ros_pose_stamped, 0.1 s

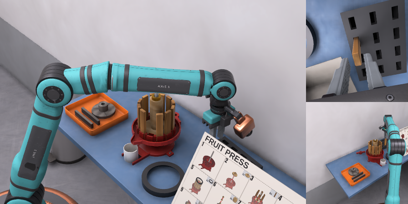R 762 -282 154, 0 0 -100, 98 22 0, 25. Camera 114 -1301 1165, 30 75 -59, 93 -37 0
pose: {position: {x: 0.7621, y: -0.2824, z: 0.1543}, orientation: {x: -0.625, y: -0.781, z: 0.001, w: 0.001}}
gripper: {position: 0.0250}

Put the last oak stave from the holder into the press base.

pose: {position: {x: 0.7623, y: -0.2828, z: 0.1295}, orientation: {x: -0.625, y: -0.781, z: 0.001, w: 0.001}}
